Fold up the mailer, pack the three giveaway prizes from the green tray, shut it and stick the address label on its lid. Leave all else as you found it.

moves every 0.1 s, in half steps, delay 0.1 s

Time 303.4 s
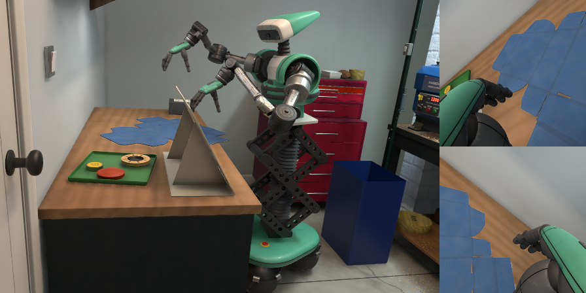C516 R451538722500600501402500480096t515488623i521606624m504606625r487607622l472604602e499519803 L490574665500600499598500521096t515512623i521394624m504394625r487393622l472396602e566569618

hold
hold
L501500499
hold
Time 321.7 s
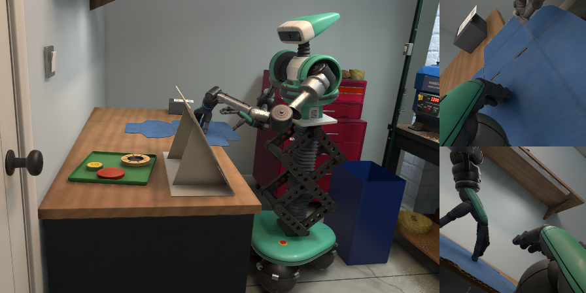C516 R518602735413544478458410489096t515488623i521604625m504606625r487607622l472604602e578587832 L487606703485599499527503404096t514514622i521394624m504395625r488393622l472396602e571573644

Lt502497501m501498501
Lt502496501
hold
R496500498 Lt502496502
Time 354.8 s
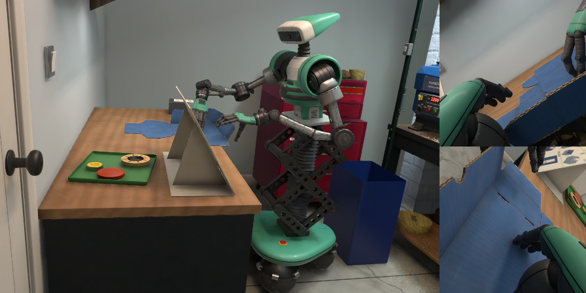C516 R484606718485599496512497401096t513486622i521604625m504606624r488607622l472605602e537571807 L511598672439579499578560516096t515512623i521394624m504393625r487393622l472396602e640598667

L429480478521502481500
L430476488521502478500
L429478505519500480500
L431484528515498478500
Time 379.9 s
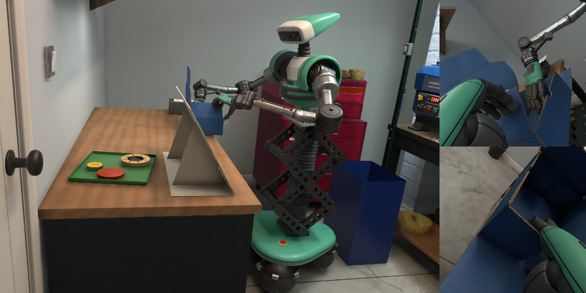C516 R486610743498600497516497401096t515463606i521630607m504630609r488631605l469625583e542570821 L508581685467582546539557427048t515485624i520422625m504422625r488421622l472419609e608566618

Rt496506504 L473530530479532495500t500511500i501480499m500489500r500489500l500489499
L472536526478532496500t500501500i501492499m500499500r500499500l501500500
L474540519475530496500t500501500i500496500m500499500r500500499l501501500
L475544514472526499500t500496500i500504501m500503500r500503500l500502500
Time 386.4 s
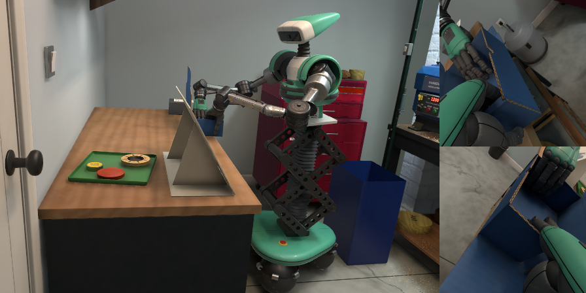C516 R486610743498600497516497401096t515463606i521630607m504631608r488631605l469626583e542570821 L502602684486599498516500401013t516464623i521436625m504436625r488435621l472417609e584564625

Ri500499500 L490492493509500483500t500519502i500484501m500486500r500487501l500488498
L483498491508500485500t500523502i500481501m500483500r500485501l500488496
L478504491t499522501i500481500m500482500r500483501l501490495
R500514500 L476510492t500521500i500482500m500482500r500481500l500486492
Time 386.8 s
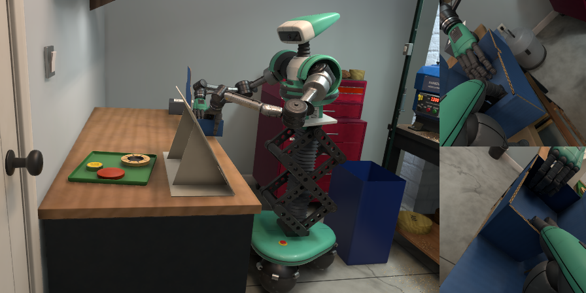C516 R486610743498600497516497401096t515463606i521629607m504631608r488631605l469625583e542570821 L500601682494600503516504401057t515488625i521415626m504417625r488417622l473404607e580564628

R502500496 L476512492t500520500i500483500m500482500r500480499l499483490
R502480493 L480516493t500519498i500483497m500482500r500481499l499481487
R500454494t499504503 L487520495t500518495i500483494m500482497r500482496l498482485
R508424500496502498500t501500500 L496524498500500500500t500516493i500482490m500483493r500483493
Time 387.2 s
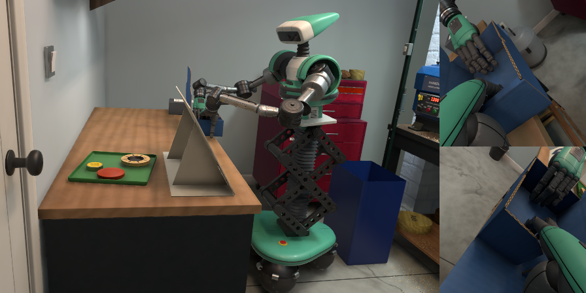C516 R486604742500600496516496401096t512468609i521629607m504631608r488631605l469625583e541569820 L496605681494600503516503401096t515514622i521392623m504391624r488390620l471381591e578564629

R521404505496508498500t502498499i500499501m500499501r500498501l501499502 L501524501t501517490i500480486m500487491r500485490
R524410511490518498500t502503504i500494506m500493506r500493506l502494507e510478540 L501524501t499516489i500483488m500488491r500485489l498495494
R515428513483526499500t502509508i500489510m500488510r500488510l503490511 L501528501t498512490i500489490m500488491
R506452519480532502500t501510508i500489509m500488510r500488509l502491510 L501528499t499506494i500496496m500492494
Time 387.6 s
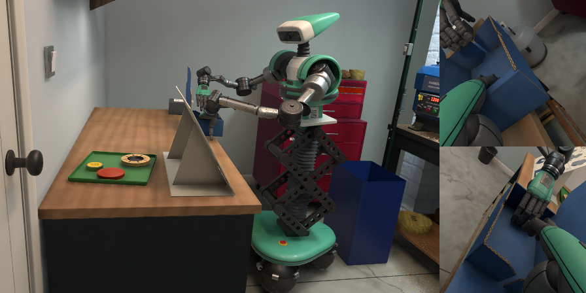C516 R490586744499599488502488401096t515472614i521622614m504622615r488622612l472618591e543565828 L496607681494600504516505401096t514533610i521372610m504375613r488373608l469375584e578565630

R502468523479532503500t501508506i500488509m500488509r500487509l501490509 L503528497l500499499
R499482525478532506500t500505503i500487508m500488508r500488508l500489509 L502526496t501500500
R497488527477532507500t500504502i500489507m500492505r500490506l500491507 L502526496
R497494530478532509500t500503501m500494503l500496503
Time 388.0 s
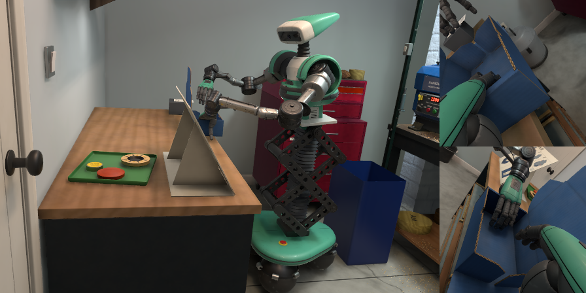C516 R490582749490596475483474405096t515479619i521609623m504610624r488609621l472607601e553565839 L496607681494600504516505401096t515534609i521373610m504373611r488372608l469375583e578566630

R497498530478530509500t500505502m500496501l500498502
R496500520486522505500t500506503i500498501m500499500
Rt500513503i500493502m500494501 Ll500501501
Rt500502501i500502499m500499500 Ll501502503
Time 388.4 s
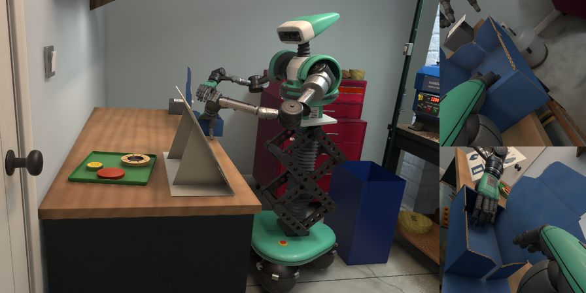C516 R490581753482593467470463412096t515487622i521603625m504606625r488607622l472604602e562563846 L496607681494600504516505401096t515534609i521373610m504373611r488372608l469375584e578566630

R496502498500500500500t500505501i500499500m500498500
Rt500497500i500505498m500502500
hold
hold
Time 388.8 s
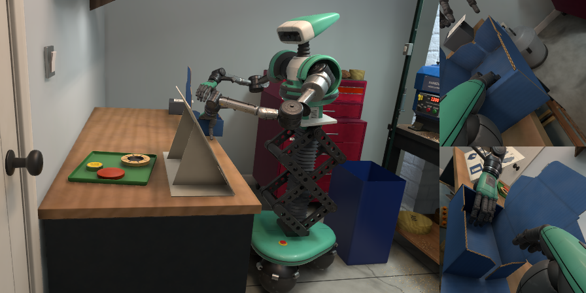C516 R490581753482593467470463412096t515488623i521605624m504606625r488607622l472604602e562563846 L496607681494600504516505401096t515534609i521373610m504373611r488372608l470377586e578566630

Ri500501500e502514493
R497502497e505538479
Re507556466
Re509562459
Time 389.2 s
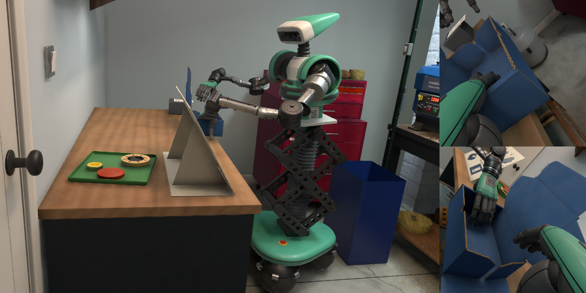C516 R490581753482592467470463412096t515488623i521606624m504606625r488607622l472604602e563569843 L496607681494600504516505401096t515534609i521373610m504373611r488372608l470377586e578566630

Re508562452
Re508560447
Re506548451
hold
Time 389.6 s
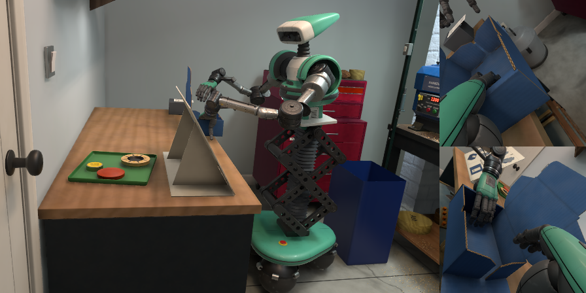C516 R490581753482592467470462412096t515488623i521606624m504606625r488607622l472604602e565581833 L496607681494600504516505401096t515534609i521373610m504373611r488372608l470377586e578566630

hold
R497502500
hold
hold
hold
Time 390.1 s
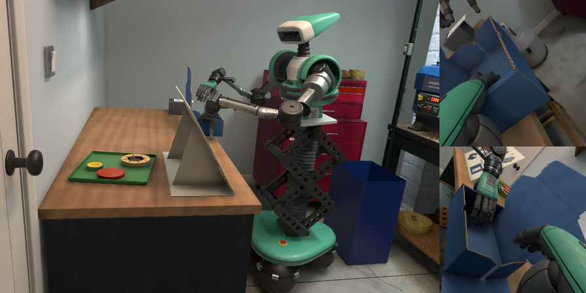C516 R490581753481593467470463412096t515488623i521606624m504606625r488607622l472604602e565582832 L496607681494600504516505401096t515534609i521373610m504373611r488372608l470377586e578566630

R504506529489508502500
R513512559477518505500e587526518
R522518572473524506500
R523522566471524507500
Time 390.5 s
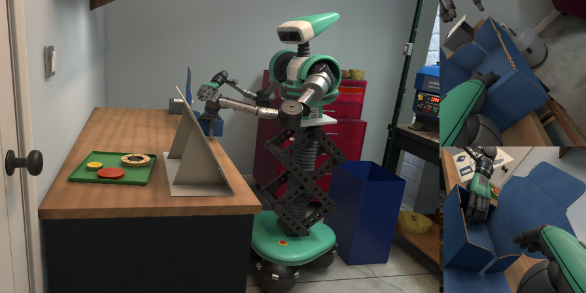C516 R492583762475587458463451421096t515488623i521606624m504606625r488607622l472604602e580586834 L496607681494600504516505401096t515534609i521373610m504373611r488372608l470377586e578566630

R524528559473524509500
R526532552474524510500
R529536541475524512500
R533540533477524513500
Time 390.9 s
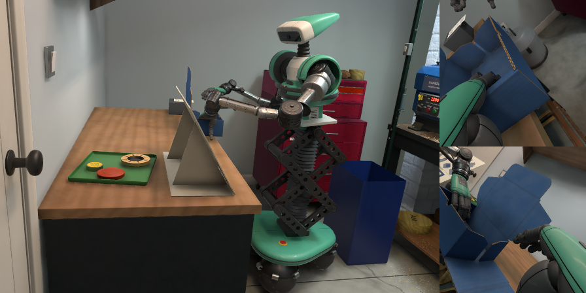C516 R498588772460575447455434439096t515488623i521606624m504606625r488607622l472604602e603592827 L496607681494600504516505401096t515534609i521373610m504373611r488372608l470377586e578566630

R540544523478524515500
R546548518478524517500e607502418
R548556513481524520500e598490426
R543562512482524522500e581484428
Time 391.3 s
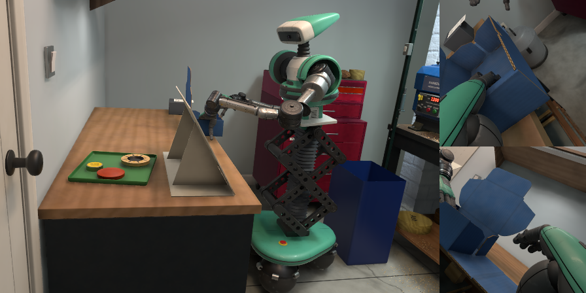C516 R507597777442560445456420459096t515488623i521606624m504606625r488607622l472604602e625593811 L496607681494600504516505401096t515534609i521373610m504373611r488372608l470377586e578566630

R532568508484524521500e556490427
R521574505484524521500e531496428
R506586500486526521500e504508436
R492594497488526522500e481516450
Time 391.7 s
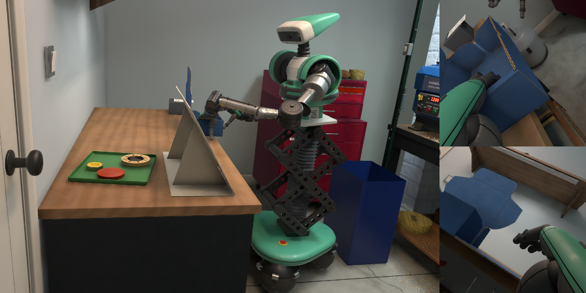C516 R512612779425544451463410476096t515488623i521606624m504606625r488607622l472604602e633592796 L496607681494600504516505401096t515534609i521373610m504373611r488372608l470377586e578566630

R479602492489526521500e459526467
R473596492491524517500e449528479
R480562496497514508500e464518490
R490524498e485506498
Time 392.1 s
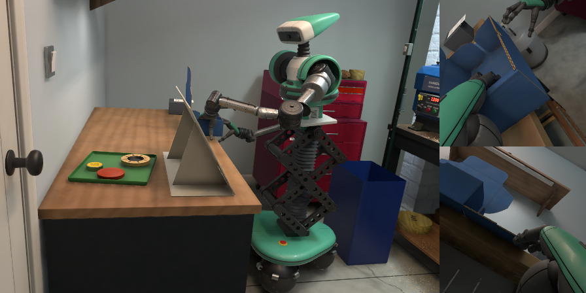C516 R507629778413530460472405488096t515488623i521606624m504606625r488607622l472604602e624597791 L496607681494600504516505401096t515534609i521373610m504373611r488372608l470377586e578566630

Re500500503
R499502499501500499500
hold
hold
hold
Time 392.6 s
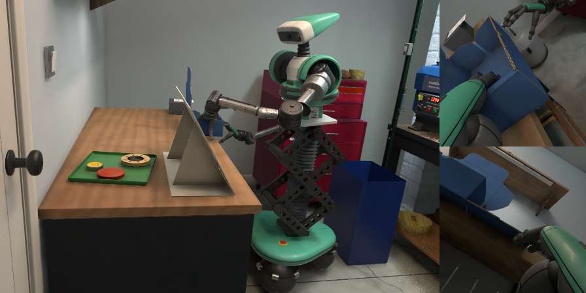C516 R507630778413531461472405487096t515488623i521606624m504606625r488607622l472604602e624597791 L496607681494600504516505401096t515534609i521373610m504373611r488372608l470377586e578566630

R478500496e485506514
R458498495e473510524
R453484497501498499500e475508526
R465466500502494496500e488502522
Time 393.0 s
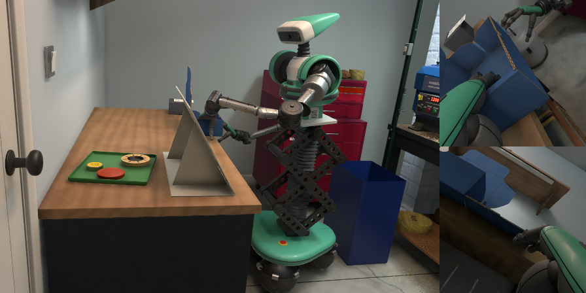C516 R501628777414531460472405487096t515488623i521606624m504606625r488607622l472604602e620599795 L496607681494600504516505401096t515534609i521373610m504373611r488372608l470377586e578566630

R478440506503488494500e507492537
R491420511505484490500e517484566
R498408504508480485500e521470597
R502406493512476481500t500503502i500498501m499497500r500497500e512460614
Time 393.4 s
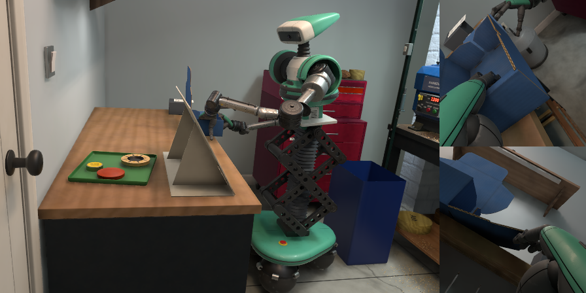C516 R499611778422540452466409478096t515488623i521606624m504605625r488607622l472604602e623595808 L496607681494600504516505401096t515534609i521373610m504373611r488372608l470377586e578566630

R501408483514472479500i500496501m499497500r500496500l500497502e490450628
R498412474516470479500t500507502i500499501r500498500l500500501
R496418466516470482500t500506501i500497500m500495500r500495500l500498501
R495424456515468484500l501497502 L501526499496500498500
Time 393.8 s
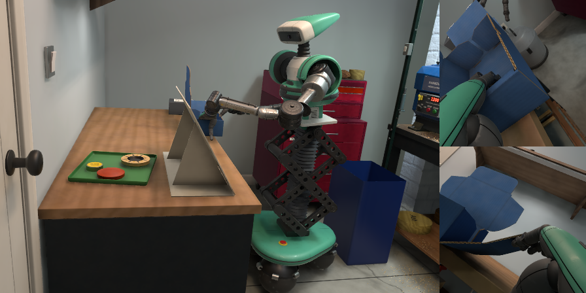C516 R500596773438555444460416463092t515493624i521600626m504602625r488603622l472602603e616582836 L496607681494600505516506401096t515534609i521373610m504373611r488372608l470377586e578566630

R495432445516468485500t500503501i500499500m500499500l500497502
R494438437520468487500t500517503i500493502m500497501r499496500l500496502
R495448429520468490500t501533501i500485502m500492500
R495458426520468490500t502538498i500482501m500489500r500497500
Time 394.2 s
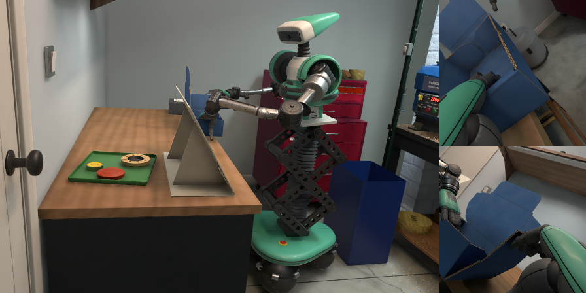C516 R500583761458567440463426443067t515511627i520590628m504597626r487597622l472597606e593561856 L496607681494600505516506401096t515534609i521373610m504373611r488372608l470377586e578566630

R493474436517472492500t502537492i500482499m500489499r500498500l500499501
R494488449514478495500t503533485i500478495m501484498r500496500l500497501e424458500
R493496454511480498500t498480500i501502497m500491500r500484500l499490503e443492488
R494498452514476498500t498472504i501506498m500492500r500482500l500484502e443518476
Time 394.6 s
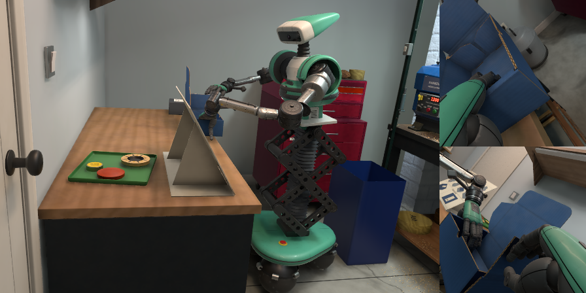C516 R500580749471575441471435430011t517547618i520567624m504580624r487590622l472592608e574550857 L496607681494600504516505401096t515534609i521373610m504373611r488372608l470377586e578566630

R491502446517470498500t498470506i501512501m500498501r500488500l500490502e439546461
R488510446520468498500l501494500
R486518453520466498500t500490500i501513501m500505500r500505500l500504500
R485526460521466500500t500487500i501520500m500511500r500511500l501507500
